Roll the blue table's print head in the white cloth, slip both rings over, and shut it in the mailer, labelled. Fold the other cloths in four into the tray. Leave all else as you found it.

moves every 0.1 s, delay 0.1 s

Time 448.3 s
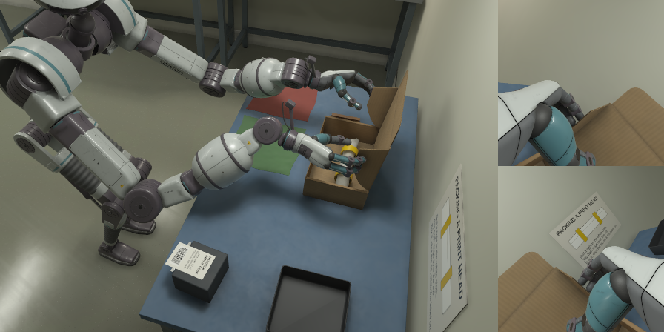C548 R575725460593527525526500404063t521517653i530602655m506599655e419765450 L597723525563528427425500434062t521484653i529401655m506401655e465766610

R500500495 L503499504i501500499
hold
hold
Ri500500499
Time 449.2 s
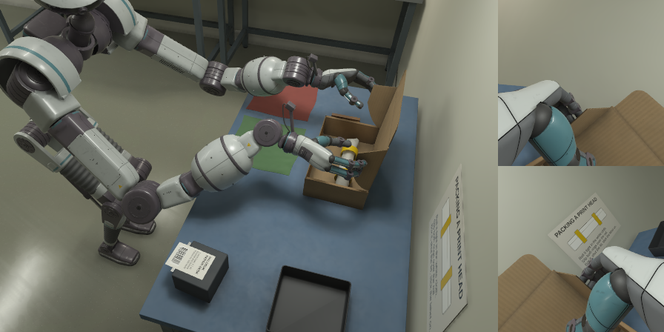C548 R575725459593527525526500404075t521512653i530608654m506605655e419764449 L598723526563527427425500434072t521488653i530395654m506396655e466766611

Rt500489500i500511500m500511500 Lt500511500i499490500m500489500
Rt500489500i500511500m500511500 Lt500512500i500491500m500489500
Rt500489500i500509500m500511500 Lt500511500i500491500m500489500
Rt500489499i500507500m500511499 Lt500511500i500493501m500489500
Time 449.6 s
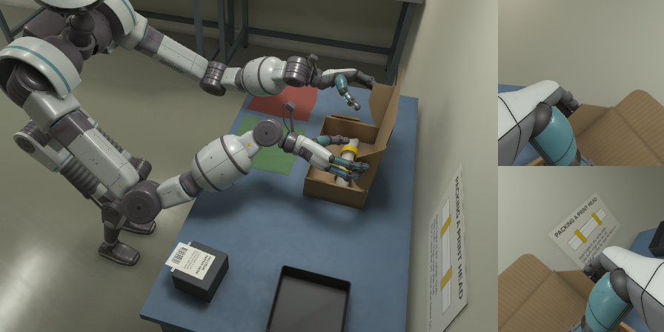C548 R575725459593527525526500404103t521497653i530623654m505619655e419764449 L598723526563527427425500434100t521502653i530382655m506382655e466766611

Rt500492499i500504500m500508499 Lt500509500i500494501m500491500
Ri500504500m500505500 Li500495499
Ri500501500 Li500496499
hold
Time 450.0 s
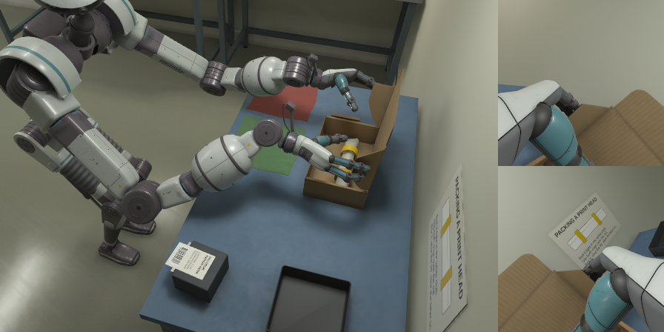C548 R575725459593527525526500404118t521489652i530628654m505627654e419764449 L598723526563527427425500434117t521511653i530374654m506373655e466766611

Li500499500
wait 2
L500499504501501499500t500495500i500504500m500503499
R501499500 L501498509502502498500t500492500i500508500m500506499
L502497518503504497500t500490500i500510500m500509500
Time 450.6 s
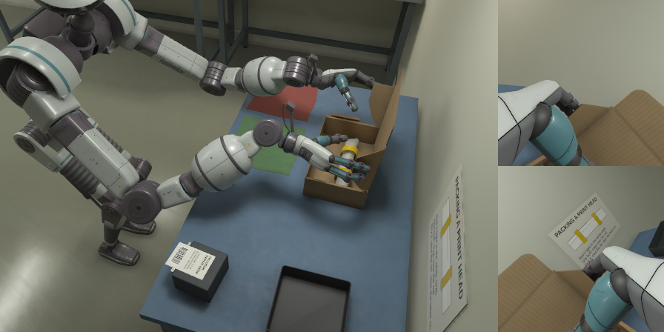C548 R575725459593527525526500404118t521489652i530627654m505627655e419764449 L598723527563528427424501435112t521508653i530376655m506375654e466765613

R501498499 L503496524504506497500t500490500i500510500m500510500
R501499499500500501500 L504495529505507496500t500489500i500510500m500511500e502489540
R502498499 L505494530506508495500t500493500i500510500m500511500
R502499499 L505495531506508495500t500493500i500505500m500505500
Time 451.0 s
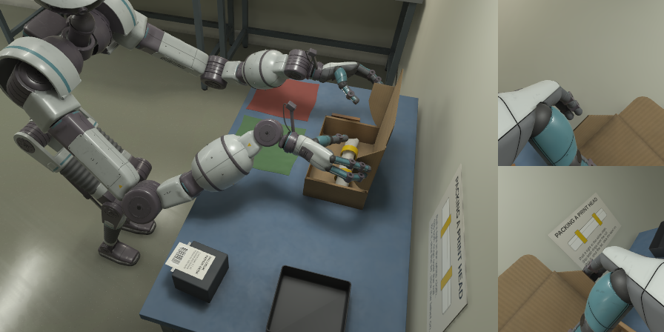C548 R575724459593528525526500404118t521489652i530627654m505627655e419763449 L599721536558529424420509441086t521495653i530390655m506388654e466762627

R501499499 L505495529506508495500i500503500m500505500
R501499498 L506495525507509495500t500496500m500501500
R501498499499499500500 L508494520507510494500t500499500m500501500
R501499499 L510494515508511494500t500498500i500501500m500501500
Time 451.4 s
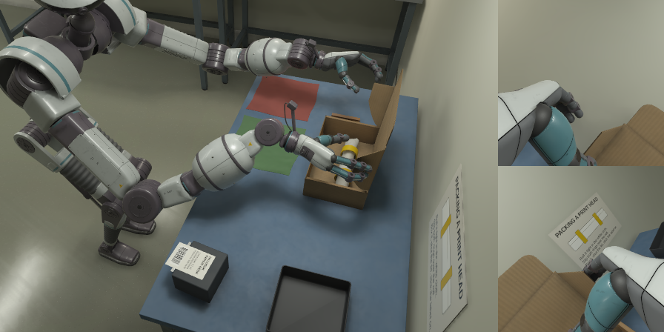C548 R576724458593528526527500404118t521489652i530627654m505627655e420763449 L601719547552533421414520452076t521490653i530394655m506393654e467755641

R501499499 L512495511508511494500t500500501
L513494509509511493500t500500501
R501499499500500501500 L512495509509512493500t500501500m500501500
R501499499 L512493509509512493500
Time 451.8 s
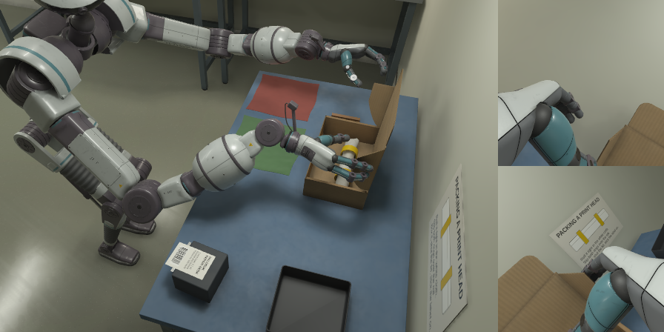C548 R576724458592528526527500404118t521489652i530627654m505627655e420762448 L605717551543538418411533469075t521489654i530394655m506394654e470740651

R501498499 L512493509508511494500
R501499499 L510495506507509495500
R501499499 L508496506506507496500
L506498504505506497500
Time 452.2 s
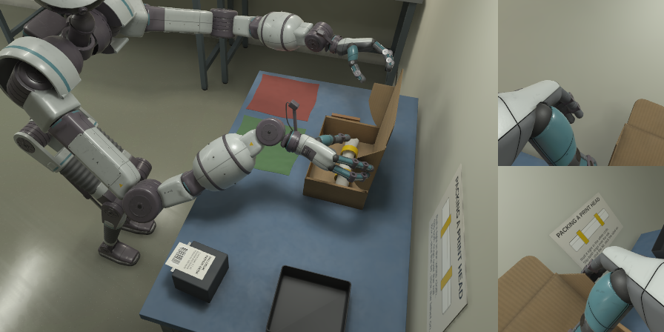C548 R577723458592529526527500404118t521489652i530627654m505627655e420762448 L609715553534543417411542485075t521490653i530394655m506394654e474722658

R500499500 L507497504504505497500
R500499500 L508497500505506496500
R501499499 L509497496506507496500
L510498491507509495500
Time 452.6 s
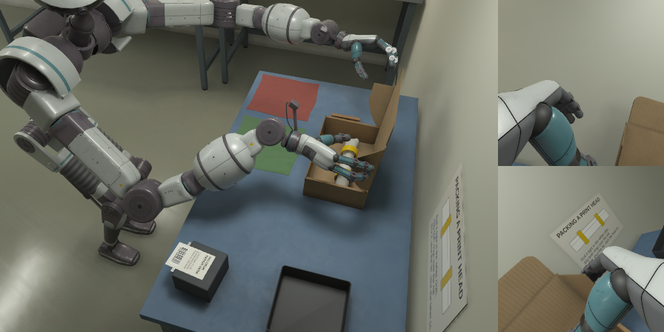C548 R577723458592529526527500404118t521489652i530627654m505627655e421762448 L612714555530547417412548495075t521490653i530394655m506394654e477718655

R502499499500499501500 L511499486508510494500
R501499499 L511500482508511493500
R501498498 L511499479509511493500
R501499498 L511500479509511493500
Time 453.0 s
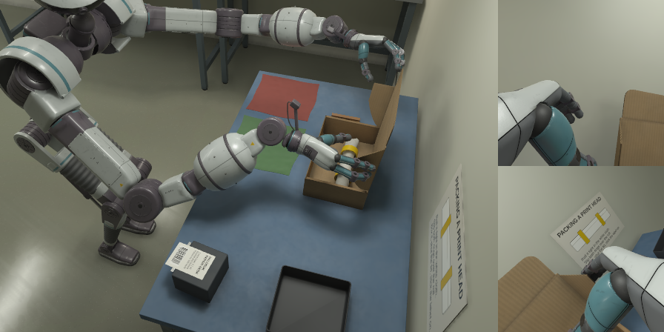C548 R577722457592530527528500404118t521489652i530627654m505627655e421761448 L616714549522554419417554513075t521490653i530394655m506394654e482722639

L511499479509511493500
R501499499 L511499479508510493500
R501499499 L509499478508509494500
R502498498500499500500 L507500476507508495500
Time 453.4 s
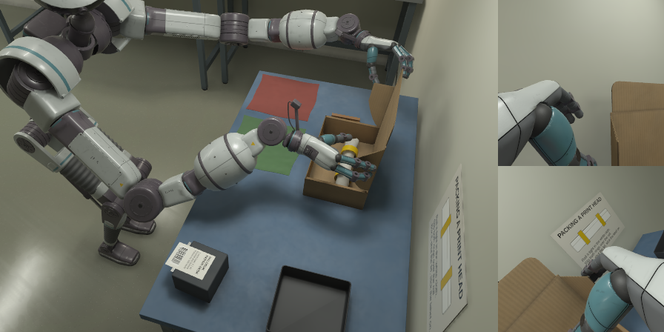C548 R578722457592530527528500404118t521489652i530627654m505627655e421760448 L620714541516561422426559531075t521490653i530395655m506394654e488715620

R502497498500499501500 L504500475506507496500
R502497497 L502501476505505497500
R502497498 L501501481
L501501489502501499500
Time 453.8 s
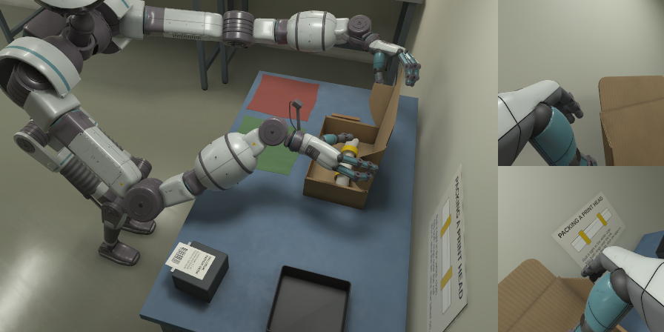C548 R579721456591531528529500404118t521489652i530627654m505627655e422759447 L621714531512566426432560542075t521490653i530395655m506394654e490706605

L501501496
hold
hold
L500499500
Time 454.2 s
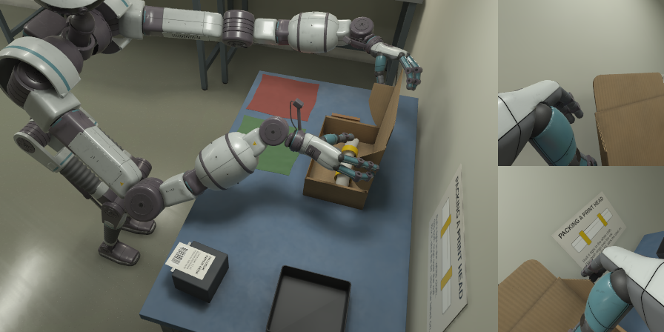C548 R579721456591531528529500404118t521489652i530627654m505627655e422759447 L621715529512567426433560543075t521490653i530395655m506394654e490705603

Rm500496500
Rm500493501
Rm500493500
Rm500493500
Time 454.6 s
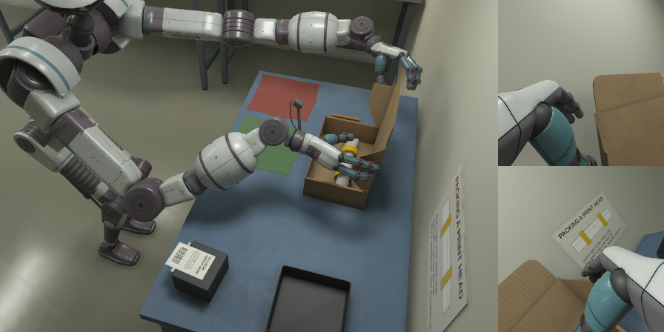C548 R579721456591531528529500404114t521489652i530627654m505621655e422759447 L621714529512567426433560543075t521490653i530395655m506394654e490705603

Rm500493500
Rm500493500
Rm500493500
Rm500493500
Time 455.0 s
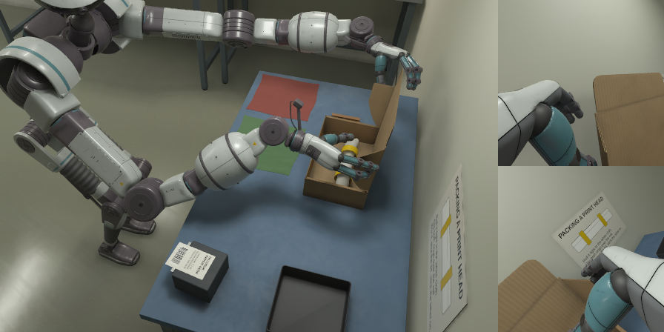C548 R579721456591531528529500404110t521489652i530627654m506613655e422759447 L621714529512567426433560543075t521490653i530395655m506394654e490705603

Rm500493499
Rm500493500
Rm500496500
hold
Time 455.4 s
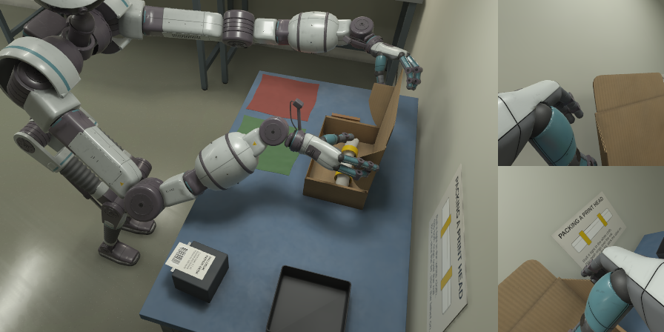C548 R579721456591531528529500404106t521489652i530627654m506604655e422759447 L621714529512567426433560543075t521490653i530395655m506394654e490705603

hold
R500500501 L499500499
R500500502 L498500498
R500500505 L497500497
R500500506 L496500496
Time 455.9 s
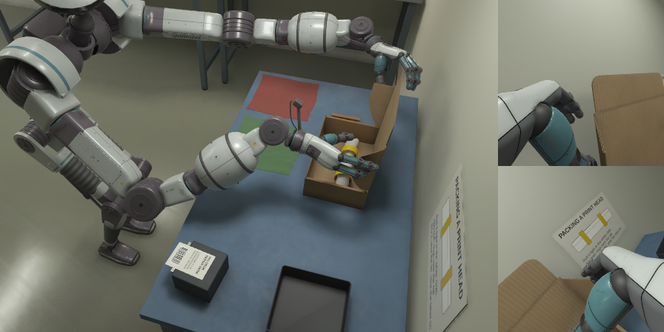C548 R579721456591531528529500404106t521489652i530627654m506604655e422759448 L621714529512567426433560543075t521490653i530395655m506394654e490706605

R499501508 L494500494
R498501508 L492501494
R497501509m500499500e499501499 L492500494e498510515
R497500509m501498499e499500499 L492500495
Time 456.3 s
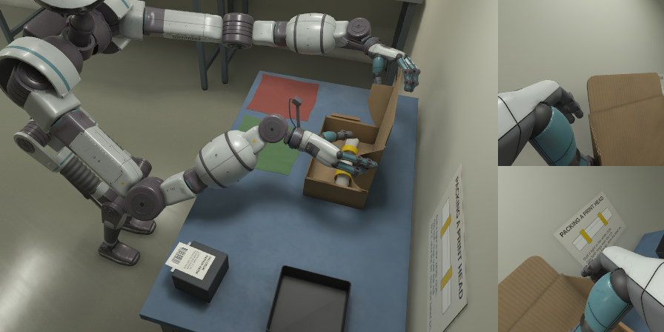C548 R578721460591531528529500404106t521489652i530627654m506605655e422760449 L618714527512567427433560543075t521490653i530395655m506394654e489711610

R497500509e500501501 L492500494t501499500
R498500510500499500500m501497499 L492500494
R498501510m500496500 L492501493
R498501509m500496501 L492500493
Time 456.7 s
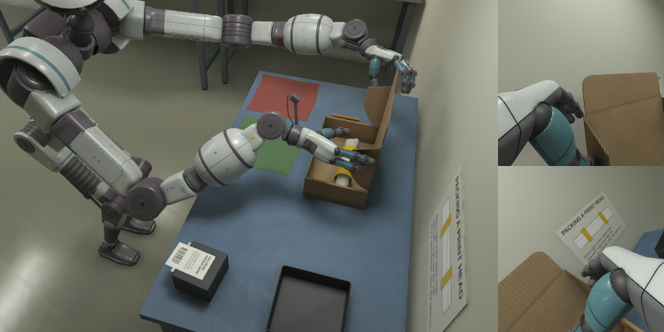C548 R577721463591531528529500404106t521489652i530627654m506605654e422760449 L615715524512567427433560544075t520490653i530395655m506394654e489714614

R497502509m499496501 L493501494500501499500
R496502508 L493502496501502499500t502499500
R496504506 L492503497502504499500t503499500
R495505504m500495499 L492503499503505499500
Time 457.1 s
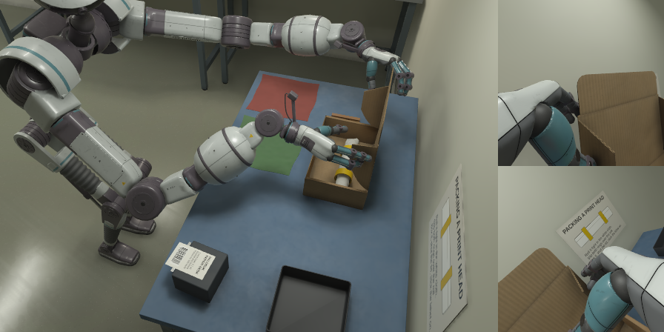C548 R575722466591531528529500404106t521489652i530627654m505604655e422762450 L612715523511568427435560546074t520489653i530395655m506394654e488715615

R494505503m500496499 L492503499503505498500
R493504503 L492503499503505498500
R494505502m501499499 L492504499504506498500
R494505502m502500499 L492504499504506498500
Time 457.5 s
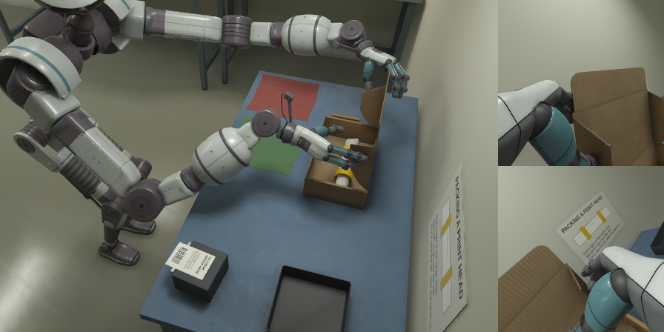C548 R573723467591531528529500404105t521489652i530627654m505603654e420764450 L609717523507571430440559554074t521489653i530395655m506394654e488715615

R494505502m502501499 L492504498504506498500
R494504502m501502500 L492505498504506498500t502501501
R494504502m500502501 L492504498504507498500
R494505502m498500501e495503497 L492505498504507498500
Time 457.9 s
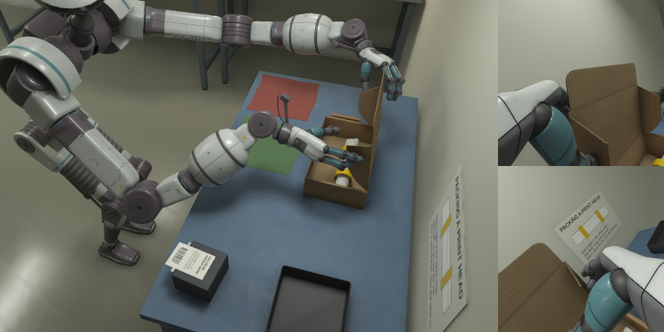C548 R570725468591531528529500404107t521489652i530627654m507605654e418766450 L605718522504575434447558562075t522490654i529394655m506394654e489713614

R495506502m497498501e495503497 L492505498505506498500
R495505502m497496501e496503498 L492506497505506497500t500501500
R495505502e496504499 L492505498504506497500t500497500i500503500m500501500
R495505502m501496500 L492506498504506498500t500495500i500504500m500502500
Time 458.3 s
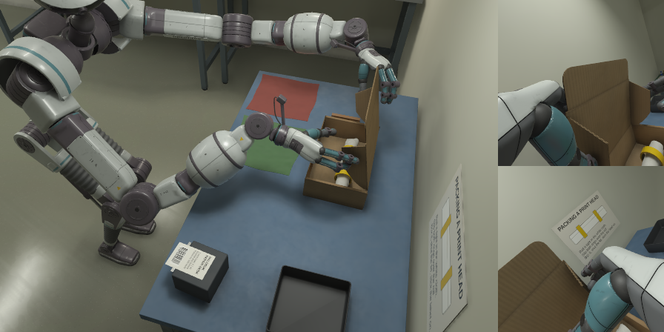C548 R568727468591531528529500404106t521489652i530627654m504604655e416768449 L602721522501578438455556570074t522490654i529395655m506395654e489712612

R495505502m503496499 L493505498504505498500
R496504502 L493505497504505498500t500495500i500503500m500503500
R497503502m503498499 L494505498503504498500t501495500i500503500m500503500
R498502501m502499499 Lt501497500
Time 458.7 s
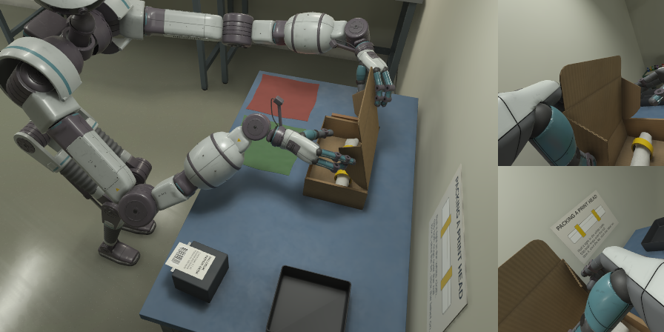C548 R566729469591531528529500404106t521489652i530627654m507603655e414769450 L600722522499581441461554575066t521485654i529399655m506398654e490710610

Rm501500499
R499500500m499500499 L499502499501500500500t501500500
Rm497500500 Li501500500
Lt501501500
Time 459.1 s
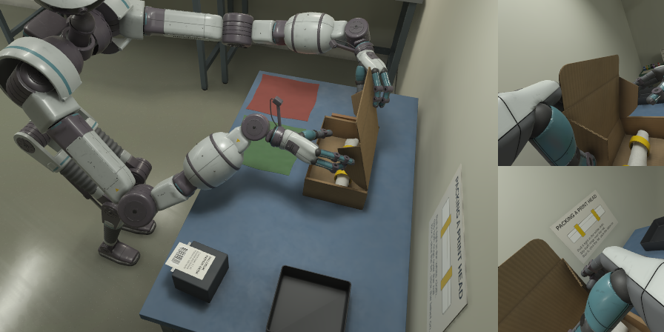C548 R566729469591531528529500404106t521489652i530627654m506604654e414770449 L599723522498582442462553576066t521485654i529400655m506399654e490710610

Rm498499501
Rm499497501
Rm500497501 Li500499500
R500502501m502497501 L499502499501501499500t501501500
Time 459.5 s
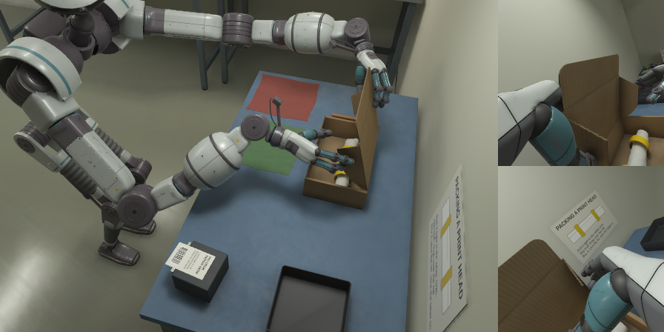C548 R566729469591531528529500404106t521489652i530627654m504604655e414770449 L599723522498582442462553576067t521486654i530399655m506399654e490710610

R499503501m503497500 L498504500501502499500
R497504501 L496505499502503499500
R496504501m502499499 L494507500502503499500
R495505502m500500499 L493507499503504498500
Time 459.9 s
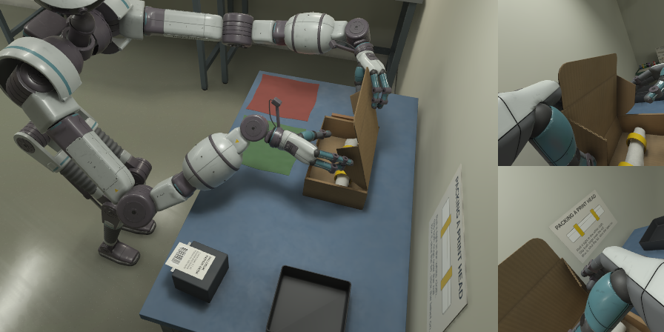C548 R565730469591531528529500404106t521489652i530627654m507603655e413771450 L598724522497583444465552578069t521487654i530397655m506399654e490710610

R495506502m499502499 L493508500503505498500
R495506501m498502499 L493508499504505498500
R495507500m497501499 L493509500503504499500
R496507501m498499500e495503497 L493510500503504499500
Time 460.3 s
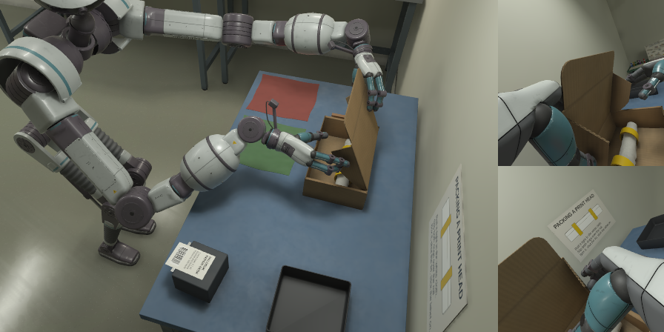C548 R563733470591531528529500404107t521489652i530627654m505606654e410773450 L595726522496585448471549582070t521488654i529396655m506399654e490710610

R496507502m499497501e495503498 L494510500503503499500
R496508502m501497501e495503499 L494510500502503499500
R496508502m503497501 L494511500502502499500
R496509502m503496501 L495512501
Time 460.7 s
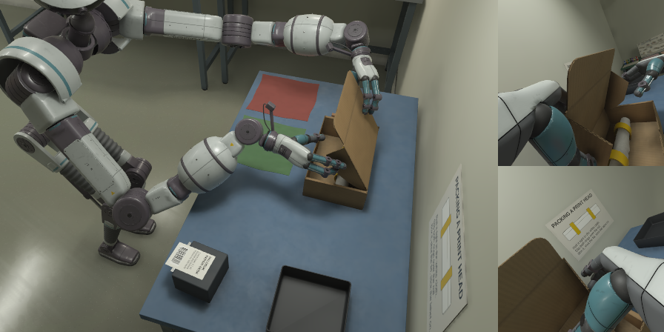C548 R561736471591531528529500404106t521489652i530627654m505604655e408774449 L593730522496586450475548584070t521488654i529396654m506399654e489712611

R497509502 L495511501
R497509502m502497500 L496512501e499506508
R497509502m500498499 L496512501
R497510502m499501499 L497512501
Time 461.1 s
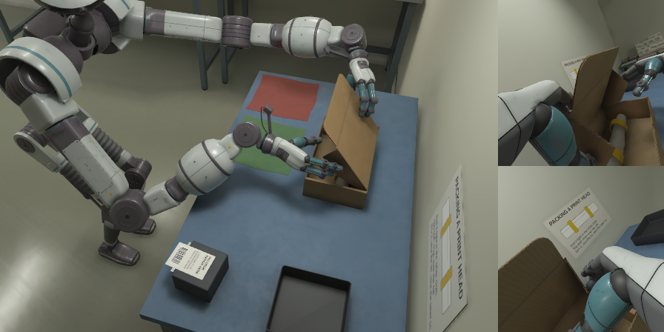C548 R559739471591531528529500404105t521489652i530627654m507603655e406777450 L591733523496587450476547585071t521488654i530396655m506399654e489715614

R497510502m497503498 L496512501
R498509502 L497511501
R498508501m498502499 L498511501
R499506500m499500501 L498509500
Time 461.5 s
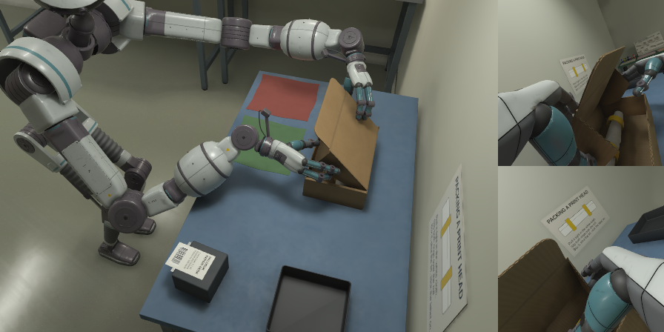C548 R558742472591531528529500404107t521489652i530627654m504606653e404779450 L590736523496587450476547585071t521488654i530396655m506399654e488717616

R499505500m501497501e498500497
Rm503497501 L500504499
Rm503497501
Rm503496501
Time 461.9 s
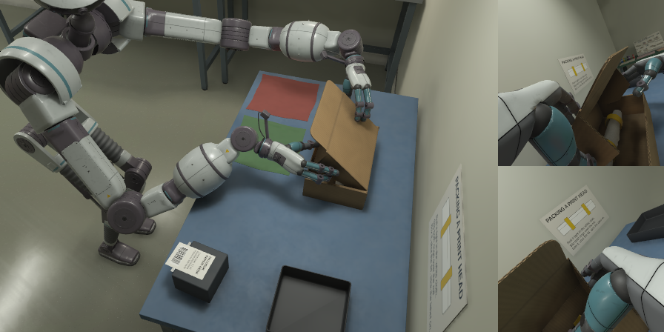C548 R557744472591531528529500404107t521489652i530627654m506606655e403779450 L589738523496587450476547585070t521488654i530396654m506399654e488718617

Rm502496501
Rm500495500
Rm499496499
Rm497498499
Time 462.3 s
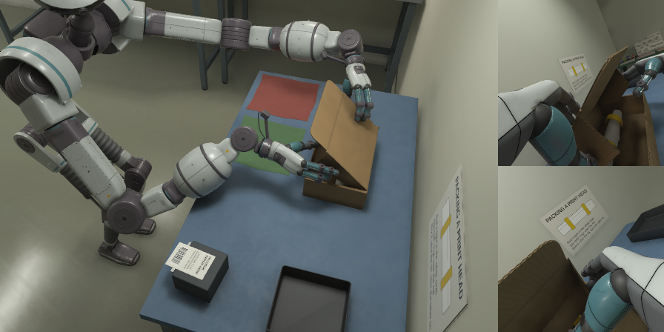C548 R557743472591531528529500404106t521489652i530627654m506603655e403779450 L589738523496587450476547585070t521488654i530396655m506399654e488718617

Rt500507501i500498500m499499499
R499500499t500510501i500494500 L500502500502500500500
R497500497t500512501i500492500 L500501499504500499500
R494499495t500511500i500493499m501499500 L500499499506500498500
R491499494t500511500i500493499 L500499499507500498500
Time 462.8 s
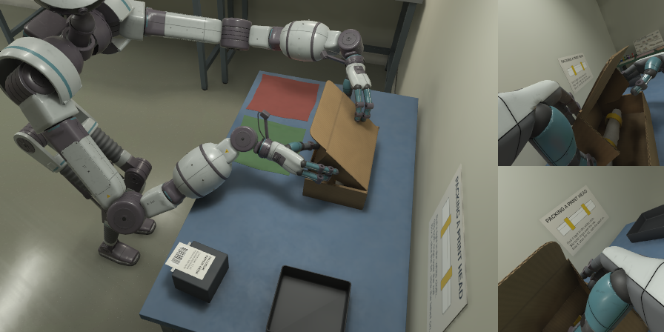C548 R557743471591531528529500404090t521500654i530619655m505604655e402779449 L589737523497588453476545586071t521489654i530396654m506399654e488717617

R490499494t500510500i500491500 L500498499508500498500
R489498495t500510500i500490500 L500498499508500498500
R487495499498499501500t500503500i500489500 L500498498509500498500
R483493503495499502500t500502500i500490500e492497488 L500498498509500498500
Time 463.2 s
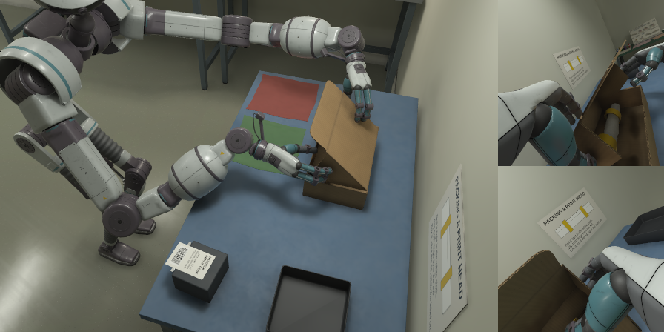C548 R552742469591531528529500404072t521513654i530607655m506603655e399780446 L589736524499592462477537590071t521489654i530396655m506399654e489713616

R480491508493498502500t500503500i500501500e492496487 L500497498509500497500
R478490511493498502500t500503500i500502500e492496487 L499497498508500497500
R477489514492498503500t500499500i500499500 L499498498508500497500
R478487514491498503500t500501500i500494500m500498500 L499498498508500498500
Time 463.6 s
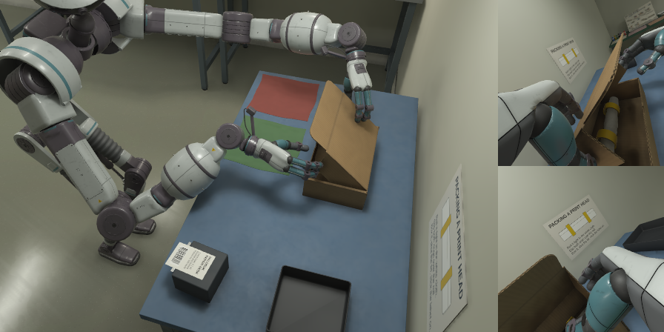C548 R544739472589536527532492405069t521515653i530606655m506603655e396778441 L589735523502596472478528594071t521489654i530396655m506399654e489709616

R480488514491497503500t500505500i500493500m500497500 L500498498508500498500
R485487514490497503500t500500499i500499500m500499500e502490488 L500498499507500498500
R490485515488497504500t500501500i500498500m500498500 L500499499
R495482518487496505500t500499500 L499500499503500499500
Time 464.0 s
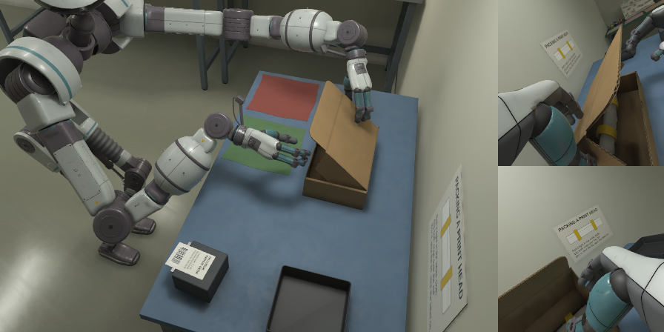C548 R537734478587543524535480409063t521517653i530601655m506601655e397775437 L589734523505598481479520596071t521489654i530396655m506399654e490706614

R497482519486496505500 L500500499503500500500
R498482519486496505500
R498482519486496505500e519479494 L500500499502500500500t500498500
R499482519486496505500e519478494 L499501500502500499500
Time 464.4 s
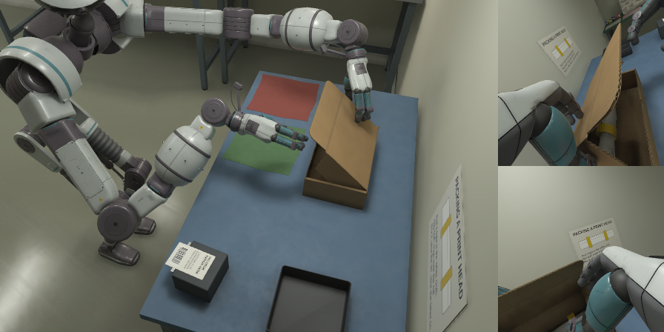C548 R535727485582553520542466416062t521517653i530599655m506599655e404768436 L589734523506598484479517596071t521489654i530396655m506399654e490705614

R499481519486496505500e519478495 L499500500
R499482519486496505500e519479497 L499501500502501500500
R498482519486496504500e520478498 L500500499502501500500
R499483520486496504500 L500500499503500500500
